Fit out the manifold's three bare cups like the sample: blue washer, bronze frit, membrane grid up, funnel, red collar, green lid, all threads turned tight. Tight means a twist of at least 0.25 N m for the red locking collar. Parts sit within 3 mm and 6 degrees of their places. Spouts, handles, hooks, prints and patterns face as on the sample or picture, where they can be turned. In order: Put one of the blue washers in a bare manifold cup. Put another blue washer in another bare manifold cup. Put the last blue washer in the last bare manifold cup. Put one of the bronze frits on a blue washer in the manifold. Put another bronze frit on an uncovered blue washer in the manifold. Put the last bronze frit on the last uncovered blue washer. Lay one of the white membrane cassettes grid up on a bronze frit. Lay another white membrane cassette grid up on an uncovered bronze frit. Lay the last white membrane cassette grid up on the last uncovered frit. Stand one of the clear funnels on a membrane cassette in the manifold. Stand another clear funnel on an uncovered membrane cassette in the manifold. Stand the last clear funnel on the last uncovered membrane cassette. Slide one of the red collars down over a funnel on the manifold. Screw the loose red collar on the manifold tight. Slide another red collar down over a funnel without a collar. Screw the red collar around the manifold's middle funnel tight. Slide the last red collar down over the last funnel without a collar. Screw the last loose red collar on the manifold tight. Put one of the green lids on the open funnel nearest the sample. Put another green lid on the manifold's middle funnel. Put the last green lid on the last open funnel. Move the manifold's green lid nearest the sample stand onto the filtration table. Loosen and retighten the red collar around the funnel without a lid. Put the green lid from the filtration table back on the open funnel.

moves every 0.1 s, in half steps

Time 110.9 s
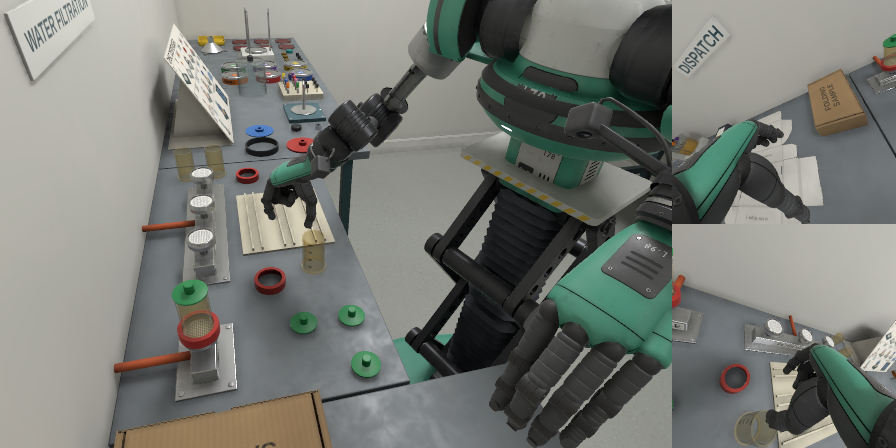C537 R486615411499600499405499531038t515511625i515583625m506543574r491540566l478539559e532597481 L551575306501600500582500558096t515512623i521394624m504394625r487393622l472396602e656532307

R540502501502520498500e619558420
R540504505502520498500e598534436
R538510502502522500500e579520451
R530514502502520500500e560510464
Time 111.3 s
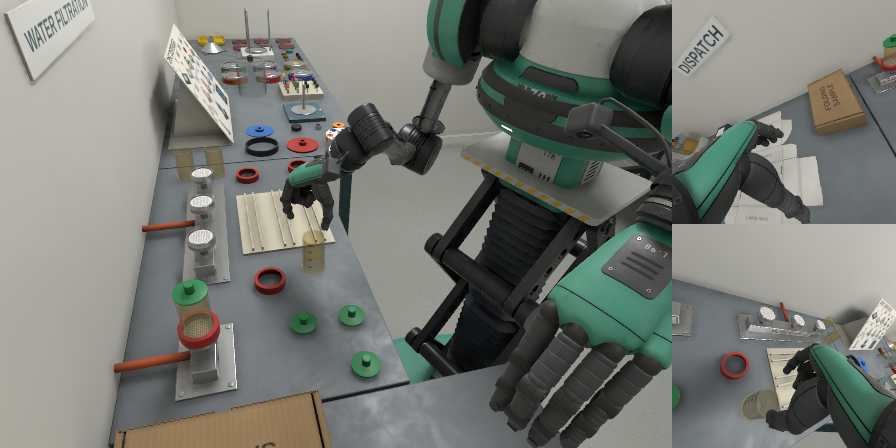C537 R494616412500600499410500544038t515511625i515583625m506543574r491540566l478539559e553606468 L551576306501600500582500558096t515512623i521394624m504394625r487393622l472396602e656532307

R518512501502512500500
hold
hold
hold
